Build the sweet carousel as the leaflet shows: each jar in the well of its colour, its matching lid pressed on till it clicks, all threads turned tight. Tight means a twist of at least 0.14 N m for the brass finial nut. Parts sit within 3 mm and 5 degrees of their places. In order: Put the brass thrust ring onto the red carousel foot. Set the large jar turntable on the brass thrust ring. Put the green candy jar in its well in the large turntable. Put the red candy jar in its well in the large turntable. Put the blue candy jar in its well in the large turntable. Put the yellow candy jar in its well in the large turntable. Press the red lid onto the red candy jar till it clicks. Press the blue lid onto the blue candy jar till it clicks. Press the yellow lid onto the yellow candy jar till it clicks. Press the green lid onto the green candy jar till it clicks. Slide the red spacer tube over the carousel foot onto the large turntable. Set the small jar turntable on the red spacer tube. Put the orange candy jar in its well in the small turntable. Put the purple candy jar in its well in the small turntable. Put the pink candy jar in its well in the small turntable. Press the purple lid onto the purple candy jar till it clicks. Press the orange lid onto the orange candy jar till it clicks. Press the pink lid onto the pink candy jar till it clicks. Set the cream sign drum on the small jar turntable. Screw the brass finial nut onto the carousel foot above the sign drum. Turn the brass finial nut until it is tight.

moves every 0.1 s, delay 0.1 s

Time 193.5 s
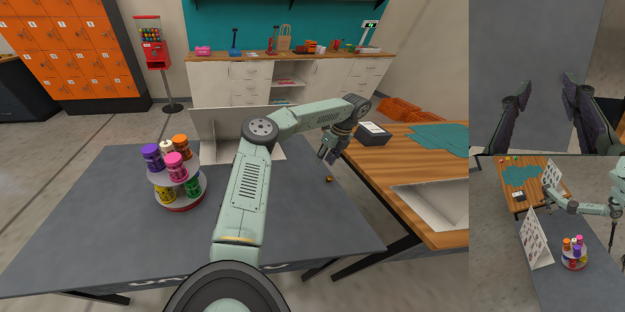C542 R600619370500600500598500521046e516561332

R532529490500494500500
R520525494501496499500
R509515498
R503506500
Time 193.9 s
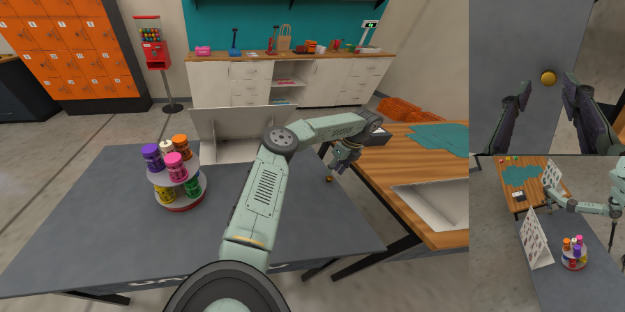C542 R612630366499600500596501529047e529568330

hold
hold
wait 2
R500499499
R500498499
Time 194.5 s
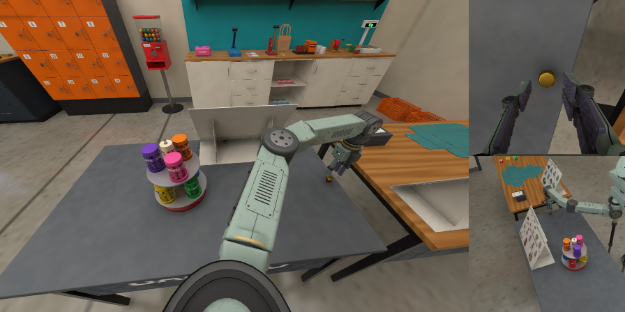C542 R612631366500600500596500529047e530568330

hold
hold
hold
R500512500
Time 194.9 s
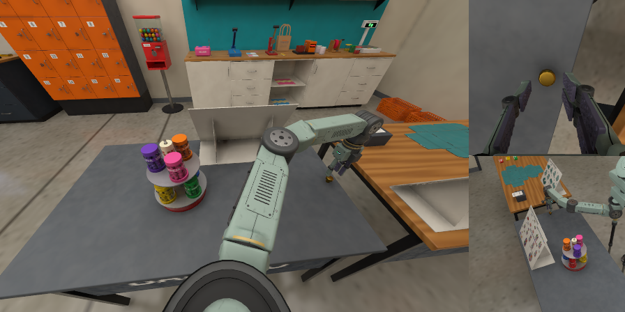C542 R612630366500600500596500529046e530568330

R500522500
R499526500
R500520500500499500460
R500511500500499500460
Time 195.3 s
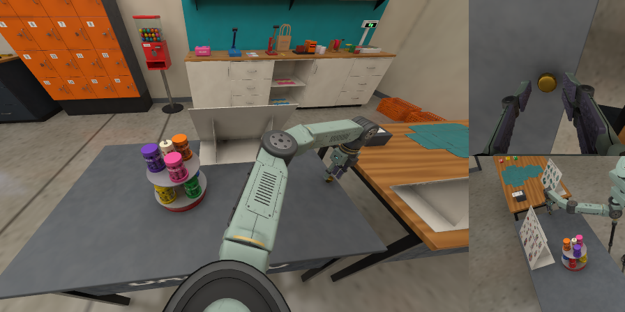C542 R612637366500600500596500529047e529572330

R500505500500500500460
R500501501500500500460
hold
hold
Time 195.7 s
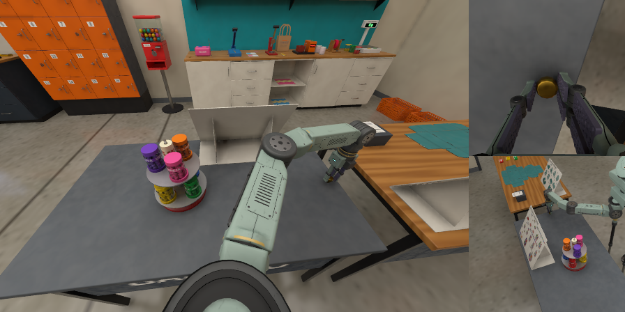C542 R612640366500600500596500529031e530573330

hold
hold
R499498500
R495486499500499500500
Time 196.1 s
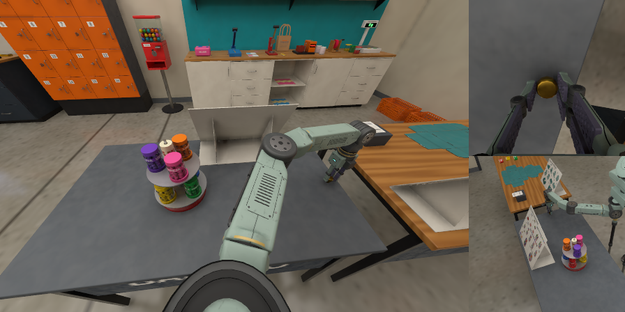C542 R612640366500600500596500530030e530573330

R488472499500496500500
R473465498500490500500
R460466497500486500500
R452471496499483500500
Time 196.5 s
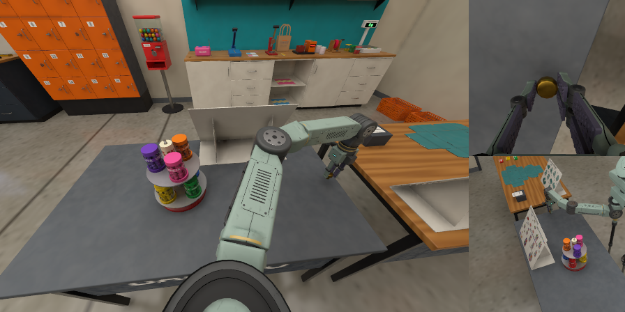C542 R607631366500600500593500536030e523568332

R449473495499482500500
R449475495499482500500
R448476495499482501500
R447477495499481501500
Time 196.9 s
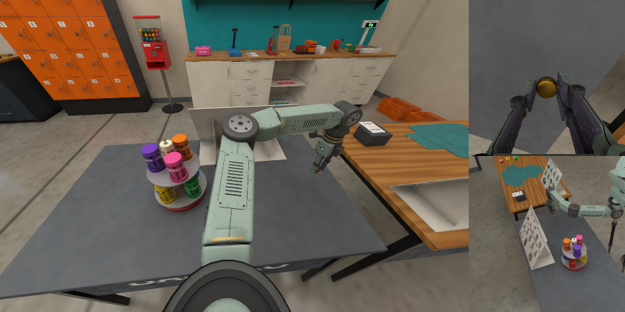C542 R587620364501600501582499557030e501559333

R448477495499481501500e451486491
R448477495499481500500
R448477496499481500500
R447477496499481501500
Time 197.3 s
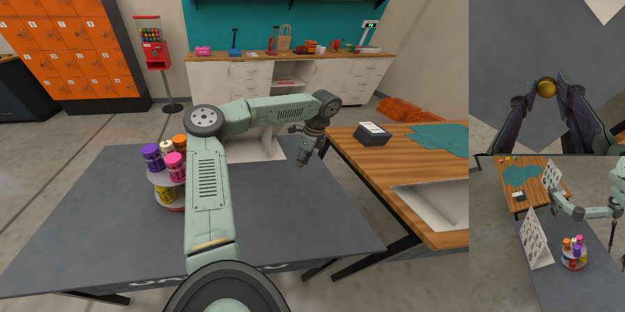C542 R566611362501600500564499577030e481552329

R447476495499481501500
R447476495499481500500
R447476495500481500500e458495477
R448477496500481500500e461504479
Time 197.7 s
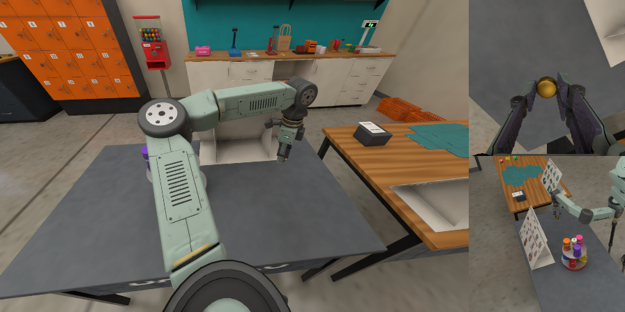C542 R544601360500600500542500591030e463545320

R448478496499481501500e463501477
R448477496499481501500e467493472
R447476495499481500500
R447476495499481500500
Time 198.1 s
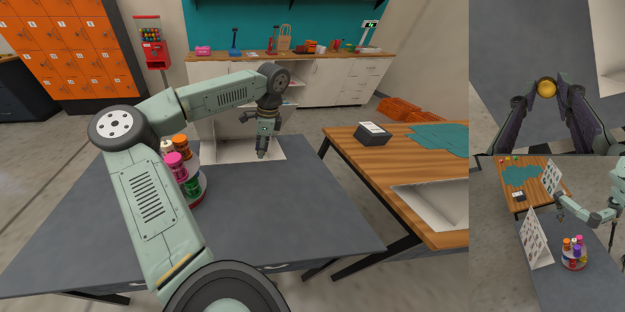C543 R523592358500600500516500599030e447545310

R448477496499482500500
R448477496500482501500
R449478496500482501500e479493469
R448477496500481500500e481494469
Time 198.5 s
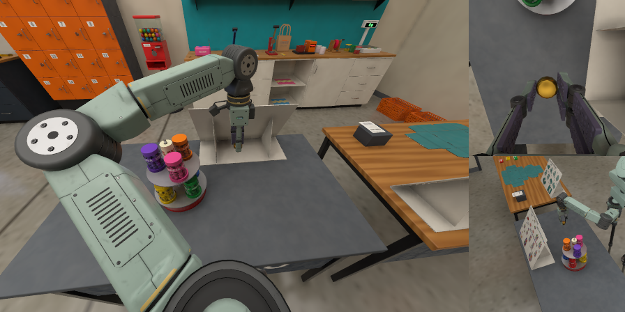C542 R502582356500600500490500599030e436540296

R449477496500481500500e485493471
R448477496500481501500e488492471
R449477495499482501500
R447478495499482500500
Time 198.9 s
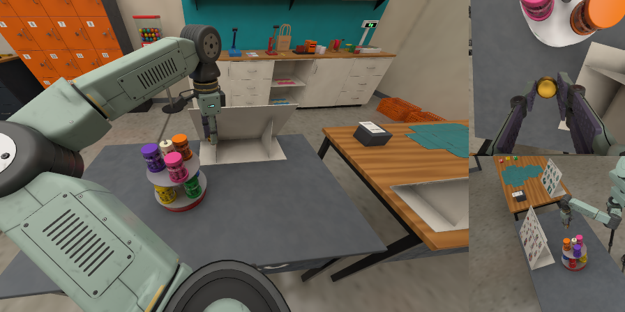C542 R480573354500600500463500593030e429538284

R447478495500481500500
R447480495500481501500
R449483496500482501500
R456491497500484501500
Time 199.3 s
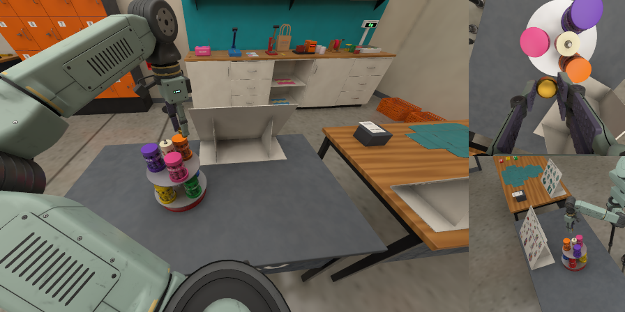C542 R458564352501600500440500580030e426534273

R467499497500488501500
R482502498500493501500e496504496
Re497504500
R500500501500500500500
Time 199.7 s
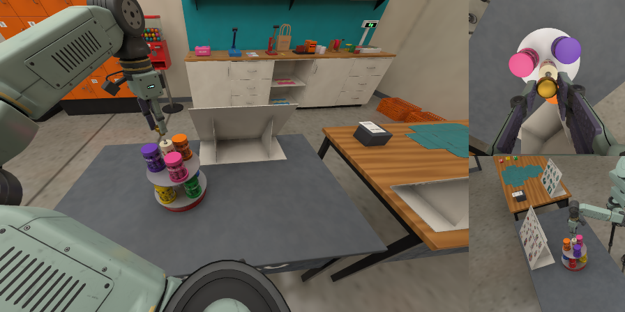C542 R444562350500600500427500568030e425534269

hold
R500501500
R500505500
R501510501
